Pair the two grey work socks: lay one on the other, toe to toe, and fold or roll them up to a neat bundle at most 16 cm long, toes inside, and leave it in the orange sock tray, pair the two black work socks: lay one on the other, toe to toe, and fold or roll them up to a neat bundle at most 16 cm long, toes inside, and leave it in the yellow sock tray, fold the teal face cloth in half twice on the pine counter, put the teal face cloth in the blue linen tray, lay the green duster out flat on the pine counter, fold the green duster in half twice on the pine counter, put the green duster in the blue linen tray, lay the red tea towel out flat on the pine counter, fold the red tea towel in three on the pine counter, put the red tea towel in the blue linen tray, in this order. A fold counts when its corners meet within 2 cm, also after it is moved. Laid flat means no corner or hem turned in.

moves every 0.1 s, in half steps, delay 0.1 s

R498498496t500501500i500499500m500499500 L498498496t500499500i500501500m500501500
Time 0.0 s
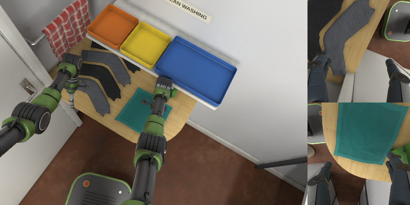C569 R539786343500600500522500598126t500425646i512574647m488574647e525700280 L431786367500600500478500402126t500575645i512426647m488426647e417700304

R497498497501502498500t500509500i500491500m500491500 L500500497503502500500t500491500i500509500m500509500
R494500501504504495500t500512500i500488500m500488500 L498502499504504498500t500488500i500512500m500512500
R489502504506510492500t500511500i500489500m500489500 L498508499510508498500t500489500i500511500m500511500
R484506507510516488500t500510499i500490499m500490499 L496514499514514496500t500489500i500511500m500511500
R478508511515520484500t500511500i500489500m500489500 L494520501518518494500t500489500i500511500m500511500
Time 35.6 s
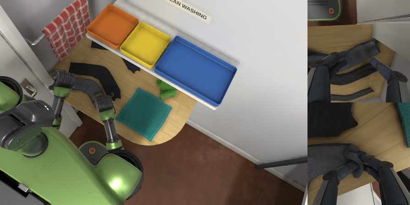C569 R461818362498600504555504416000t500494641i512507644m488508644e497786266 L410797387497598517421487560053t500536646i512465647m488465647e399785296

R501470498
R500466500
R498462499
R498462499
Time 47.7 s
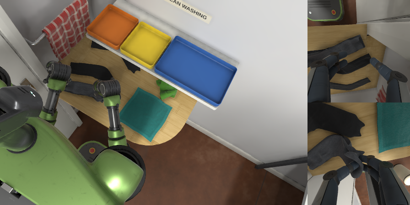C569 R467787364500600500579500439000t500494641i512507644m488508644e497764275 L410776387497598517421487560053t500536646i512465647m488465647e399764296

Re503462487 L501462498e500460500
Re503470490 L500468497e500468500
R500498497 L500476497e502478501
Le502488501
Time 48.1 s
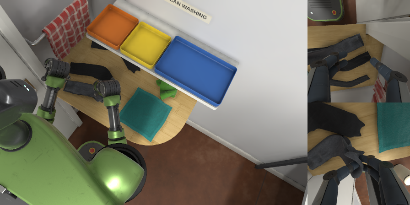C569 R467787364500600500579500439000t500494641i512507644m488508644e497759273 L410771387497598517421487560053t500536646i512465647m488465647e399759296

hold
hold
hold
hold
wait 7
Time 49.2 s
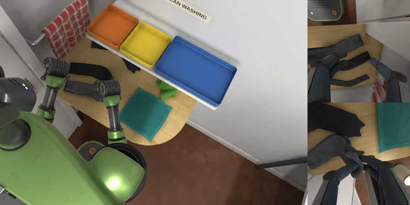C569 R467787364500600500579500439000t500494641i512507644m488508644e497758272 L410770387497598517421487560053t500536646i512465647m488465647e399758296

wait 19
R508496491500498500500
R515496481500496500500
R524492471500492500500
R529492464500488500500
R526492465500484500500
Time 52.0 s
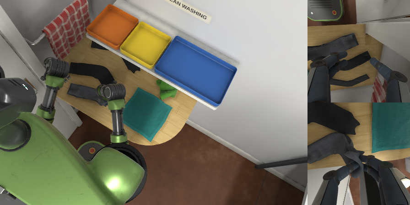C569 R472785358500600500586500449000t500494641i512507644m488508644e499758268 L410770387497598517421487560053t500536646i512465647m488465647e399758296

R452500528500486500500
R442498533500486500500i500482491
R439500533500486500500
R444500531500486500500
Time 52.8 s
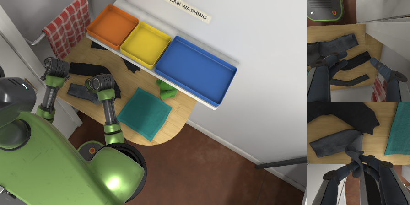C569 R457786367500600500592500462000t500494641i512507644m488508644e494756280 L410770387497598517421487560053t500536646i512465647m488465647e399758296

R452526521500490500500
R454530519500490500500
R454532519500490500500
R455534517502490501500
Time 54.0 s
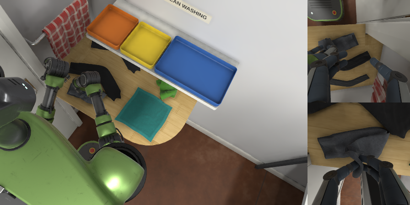C569 R438802375500600499596500473000t500494641i512507644m488508644e487752290 L410770387497598517421487560053t500536646i512465647m488465647e399758296

hold
hold
hold
hold
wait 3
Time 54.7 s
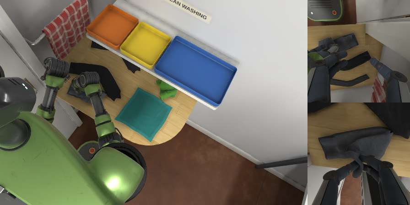C569 R436803375500600500596500473000t500494641i512507644m488508644e486752290 L410770387497598517421487560053t500536646i512465647m488465647e399758296

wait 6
R502500501
R501502506
R500506510
R499510514500498500500
R499514517
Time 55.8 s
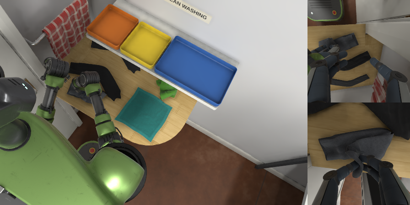C569 R436804377500600500596500473000t500494641i512507644m488508644e486751292 L410770387497598517421487560053t500536646i512465647m488465647e399758296

R498516519
R498518519500498500500
R499520517
R499522514500496500500
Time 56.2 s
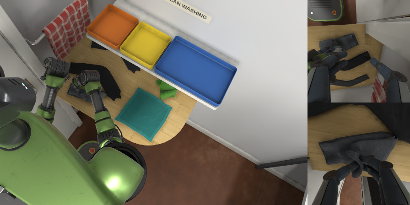C569 R436807380500600499597500474000t500494641i512507644m488508644e485749295 L410770387497598517421487560053t500536646i512465647m488465647e399758296

R499522514
R497524510
R498522509502498501500
R498518506502498501500
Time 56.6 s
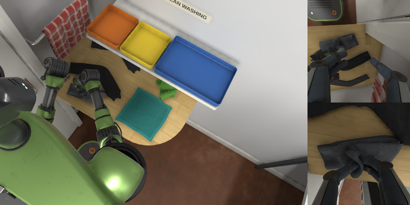C569 R436810382500600499597500476000t500494641i512507644m488508644e484748297 L410770387497598517421487560053t500536646i512465647m488465647e399758296

R499514502t500520488
R499508502t500514493i500488495m500488495
R497502500t500499501i500500499m500499500
R496498499t500488504i500509502m500509502
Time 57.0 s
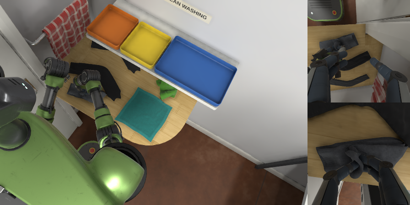C569 R435813383499600500597500477000t500494642i512508645m488509645e484747299 L410770387497598517421487560053t500536646i512465647m488465647e399758296

R496496499t500488504i500509502m500509502
R496496499t500484503i500512502m500513502
R496496499t500493501i500506501m500506501
R496496499t500494500i500507500m500506500
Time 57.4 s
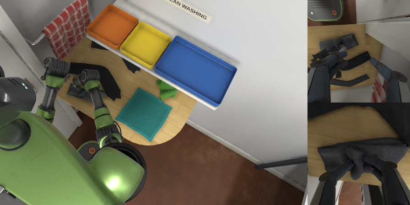C569 R434812383499600500597500477024t500478646i512519647m488520647e483747299 L410770387497598517421487560053t500536646i512465647m488465647e399758296

R496496499i500504500
R496496499t500496500i500505500m500505500
R496496499t500497500
R494496498t500495500i500505500m500505500
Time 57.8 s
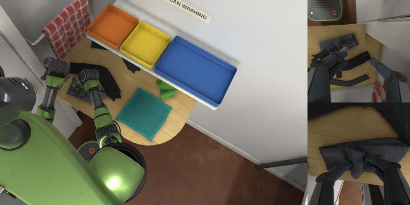C569 R434812383499600500597500477032t500475646i512524647m488524647e483747299 L410770387497598517421487560053t500536646i512465647m488465647e399758296

R494496498
R494496498t500495500i500505500m500505500
R496496499
hold
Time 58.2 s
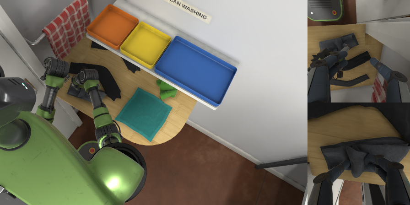C569 R433812383499600500597500477043t500469646i512529647m488529647e482747300 L410770387497598517421487560053t500536646i512465647m488465647e399758296

hold
hold
R500490497
R500480497
R503468497
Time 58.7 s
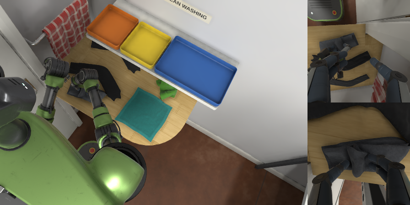C569 R432811384499600500597501477044t500469646i512530647m488530647e482746300 L410770387497598517421487560053t500536646i512465647m488465647e399758296

R507458495
R515454491500502500500
R526454487500504500500
R541458482500506500500
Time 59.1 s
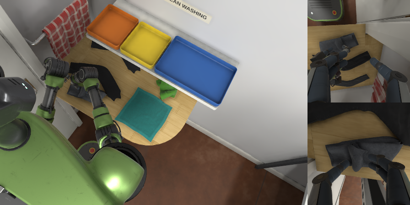C569 R434804383499600500597501476044t500469646i512530647m488530647e483748298 L410770387497598517421487560053t500536646i512465647m488465647e399758296

R553462479500508500500
R564466475500508500500
R568470470498508499500
R566470469498508499500
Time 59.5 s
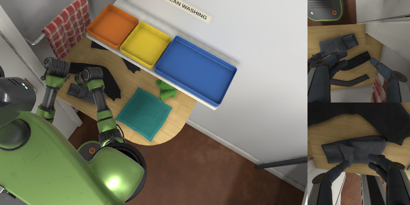C569 R443799380499600500596501472044t500469646i512530647m488530647e488751293 L410770387497598517421487560053t500536646i512465647m488465647e399758296

R562472468500510500500
R561474467500510500500
R559474465500512500500
R560476464501512498500
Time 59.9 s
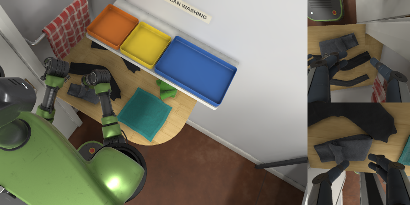C569 R452795375499600500594501467045t500469646i512530647m488530647e492754287 L410770387497598517421487560053t500536646i512465647m488465647e399758296

R559478463498512499500
R555480467498510499500
R550484471498510499500
R540488476500508500500
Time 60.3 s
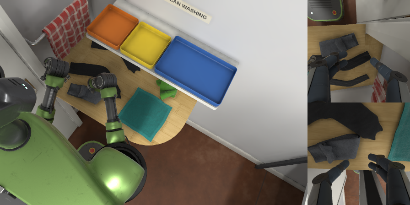C569 R461791370499600500592500461045t500469646i512530647m488530647e495756281 L410770387497598517421487560053t500536646i512465647m488465647e399758296

R531490481
R519494487500504500500
hold
R504498495
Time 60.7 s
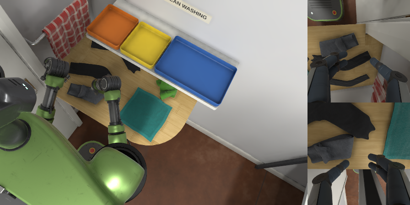C569 R465791368499600500591501459045t500469646i512530647m488530647e496756278 L410770387497598517421487560053t500536646i512465647m488465647e399758296

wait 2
R508498494 L501508498500498500500t500495500i500505500m500505500
R517496488501502498500 L504518498498494499500
R531494481500506500500 L506534499496490499500t500495500i500506500m500505500
R541492474500508500500 L508548499494486498500t500498500i500502500m500501500
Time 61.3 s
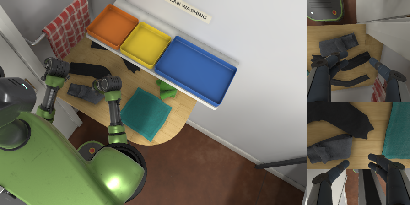C569 R467790367500600500591500458045t500469646i512530647m488530647e497757277 L411771387497599517420488559046t500532646i512469647m488469647e399758296

R553492466500510500500 L510562500493482497500t500492498i500507499m500506499
R563490461500512500500 L512574502493478497500t500497500i500503500m500503500
R567490459500512500500 L512580502491476495500t500492498i500507498m500506498
R570488459500514500500 L512582502491476495500t500501501i500501500m500501500
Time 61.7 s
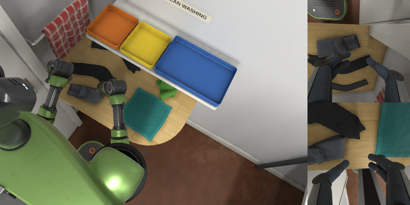C569 R473789363499600500589500454045t500469646i512530647m488530647e498758273 L412780388497599513415491552036t500527645i512473647m488473646e399758297

R570490459500514500500 L512584502492476494500i500499500
R570490459500514500500 L510584500492476494500
R568490457498514499500 L508584499492476494500
R568488457500514497500 L508584499491476495500
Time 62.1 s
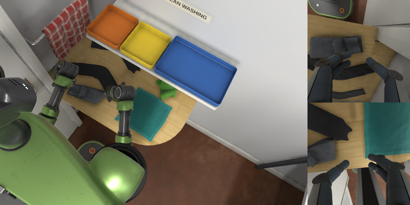C569 R484788357499600500585501448045t500469646i512530647m488530647e500759266 L414793388499600508409495541036t500527646i512474646m488474646e400758298

R571488457500516497500 L508584499489478494500
R571490457500516500500 L507584498488478493500
R562492462500514500500 L505578497491482492500
R548494469500512500500 L503570497492486494500
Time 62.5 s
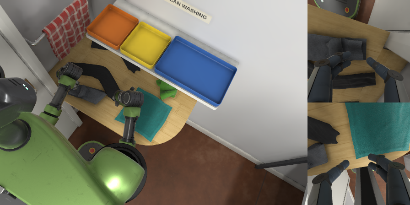C569 R497786350499600500580501440045t500469646i512530647m488530647e501759258 L415808388502600502404501528036t500527646i512474646m488474646e401759302

R532496480 L503556497495490496500
R519498487 L501542498
R509500492 L501526498498498499500
hold
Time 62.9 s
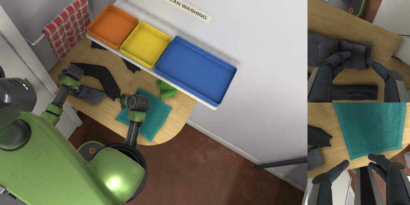C569 R502785347499600500577501437045t500469646i512530647m488530647e500759256 L416816388504600499403504523036t500527646i512474646m488474646e402759303

hold
L500502497
hold
R500498500
Lm500499501
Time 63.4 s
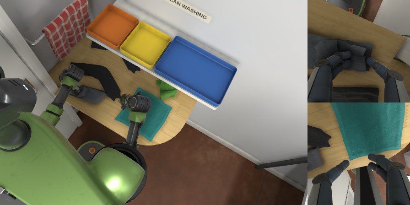C569 R502785347500600500577500437045t500469646i512530647m488530647e500759256 L416818388504600499403504523037t500527646i512474646m488474646e402759303

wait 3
R498498499 Lt500501500
Li500500501
hold
Lm500499500
hold
Li500499500
Lt500498499i500503499m500502499
L501502498t500494499i500506499m500506499
L503502497t500499500i500502500m500501500
L503502497t500490497i500508498m500508498
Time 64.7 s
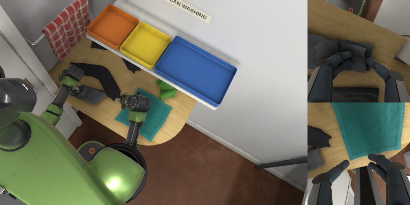C569 R502785347500600500577500437045t500469646i512530647m488530647e500759256 L416818388504600499403504523031t500525645i512477646m488476646e402759303

L504502495t500479492i500517494m500517495
L504502495t500471486i500524490m500524491
L505500497t500477489i500520492m500520492
Lt500488496i500512497m500512496
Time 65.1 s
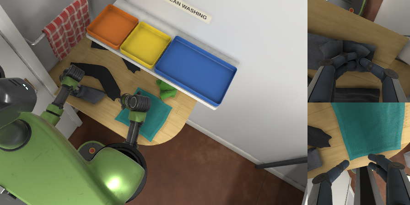C569 R502785347500600500577500437045t500469646i512530647m488530647e500759256 L416818388504600499403504523000t500506638i512491642m488490642e402759303

L505498497t500490497
hold
L505500497t500486493i500515494m500515494
L505500497t500485492i500516493m500516493
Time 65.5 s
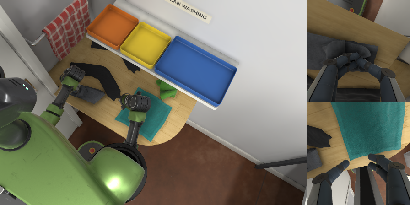C569 R502785347500600500577500437045t500469646i512530647m488530647e500759256 L417818388504600499403504523000t500505639i512492643m488492643e402759303

L505500497t500484492m500516493
Li500516492m500516492
L504500498
Lt500483491i500517492m500517492
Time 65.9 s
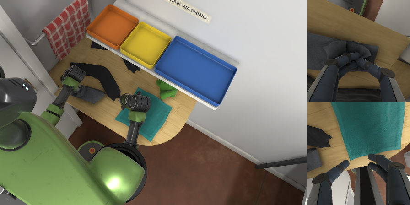C569 R502785347500600500577500437045t500469646i512530647m488530647e500759256 L418818387504600499403504523000t500505640i512493644m488492644e402759303

hold
hold
Lt500482490i500518491m500518491
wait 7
L500494497
L500490497
L501482498
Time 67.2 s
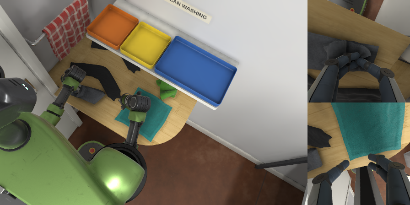C569 R502785347500600500577500437045t500469646i512530647m488530647e500759256 L418818387504600499403504523000t500504640i512493644m488492644e402759304

L501474498
L503466497
L507460495
L509458495
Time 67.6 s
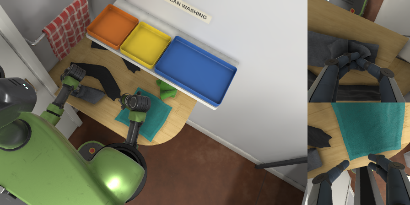C569 R502785347500600500577500437045t500469646i512530647m488530647e500759256 L419814387504600499403504523000t500504640i512493644m488492644e402759303

L513458493
L516460493
L516464493
L513472493
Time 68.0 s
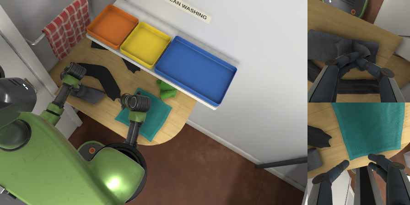C569 R502785347500600500577500437045t500469646i512530647m488530647e500759256 L421808386504600499403504523000t500504640i512493644m488492644e402759304

L512478494
hold
hold
hold
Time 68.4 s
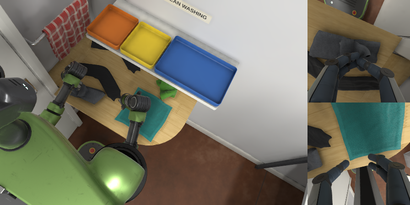C569 R502785347500600500577500437045t500469646i512530647m488530647e500759256 L422805386504600499403504523000t500504640i512493644m488492644e402759304

hold
L503496497
L508492496503502500500
L514486496504504501500
L521480494507506501500
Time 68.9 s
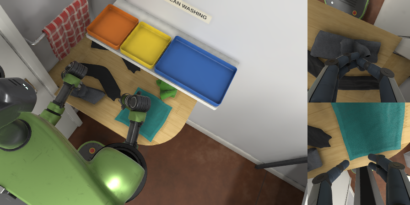C569 R502785347500600500577500437045t500469646i512530647m488530647e500759256 L423804386504600499403504523000t500504640i512493644m488492644e401759304

L526478490509508502500
L533480488510508503500
L536484488510508503500
L539490487509508502500
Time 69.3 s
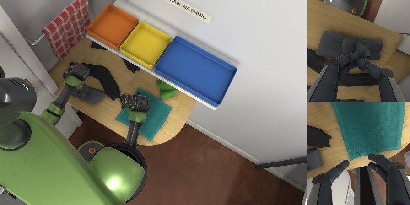C569 R502785347500600500577500437045t500469646i512530647m488530647e500759256 L427801385503600503404502527000t500504640i512493644m488492644e401759304

L539494487508506499500
L540498486508506499500
L540500486508504496500
L543500486508504496500
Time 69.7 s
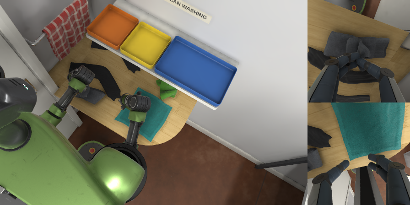C569 R502785347500600500577500437045t500469646i512530647m488530647e500759256 L433800383502600508405500530000t500504640i512493644m488492644e400759304

L541502487507504498500
L541502487507504498500
L539506487
L539508487m500519491
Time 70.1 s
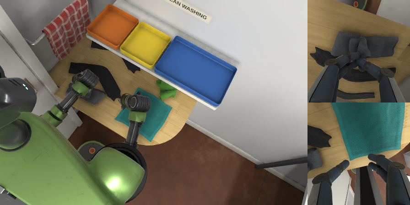C569 R502785347500600500577500437045t500469646i512530647m488530647e500759256 L439800382504599512405500533000t500504640i512493644m488492644e399759304

L536514488
L536518488
L531522487
L527522489
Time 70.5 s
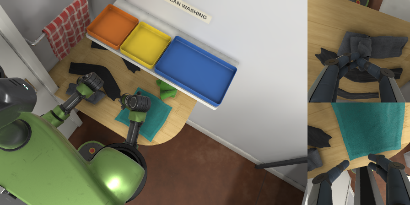C569 R502785347500600500577500437045t500469646i512530647m488530647e500759256 L446803380504599513406500533000t500504640i512493644m488493645e400759306

L522518492
L516514493
hold
L505504497
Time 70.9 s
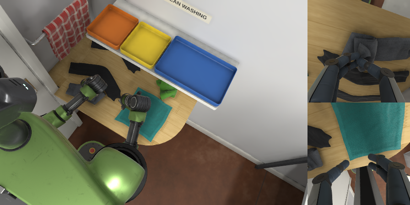C569 R502785347500600500577500437045t500469646i512530647m488530647e500759256 L449805379504599513406500533000t500504640i512493644m488493645e401759307

L501502498
hold
hold
hold
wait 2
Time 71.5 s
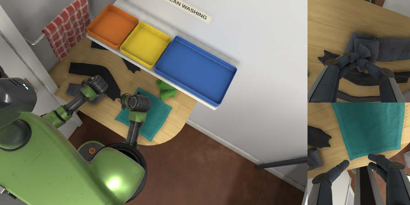C569 R502785347500600500577500437045t500469646i512530647m488530647e500759256 L450806378504599513406500533000t500504640i512493644m488493645e401759307

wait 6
L503504497
L504508495
L507512495
L507512495
L509508495t500488494i500512494m500513494
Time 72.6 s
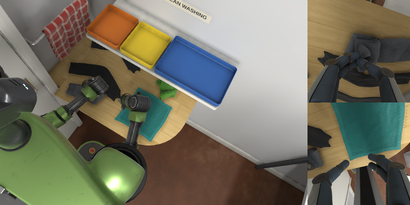C569 R502785347500600500577500437045t500469646i512530647m488530647e500759256 L451807378504599513406500533000t500504640i512493644m488493645e401759307

L511504496t500502501i500500499m500500499
L512500494t500512505i500491502m500492502
L513500493t500514505i500490502m500491502
L515498494t500515504i500488502m500489501
